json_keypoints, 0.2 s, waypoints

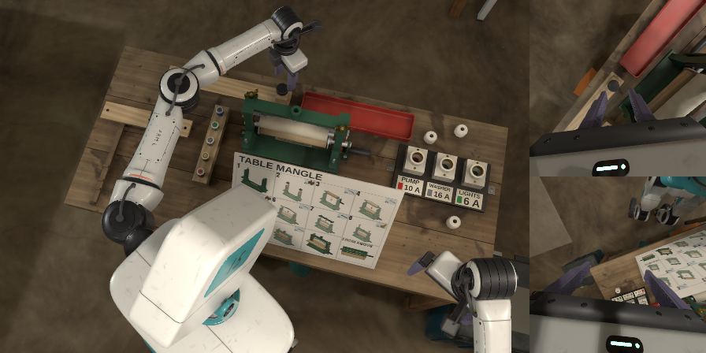R 393 -310 1150, 0 0 -100, 0 100 0, 128. L 622 339 932, -1 0 -100, -20 -98 0, 50. Base. Camera 94 -146 2214, 21 24 -95, 70 -71 -3
{"right": {"points": [393.3, -309.7, 1270.3, 393.3, -383.6, 1150.2, 393.3, -235.6, 1150.3]}, "left": {"points": [622.8, 339.0, 1051.8, 615.1, 304.1, 931.9, 629.3, 373.1, 931.6]}, "base": [0.0, 0.0, 0.000]}

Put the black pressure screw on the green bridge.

{"right": {"points": [393.1, -309.7, 1270.1, 393.1, -383.6, 1150.1, 393.1, -235.6, 1150.1]}, "left": {"points": [624.2, 349.1, 1027.9, 619.9, 314.1, 907.9, 628.9, 383.9, 907.9]}, "base": [0.0, -0.1, 0.000]}
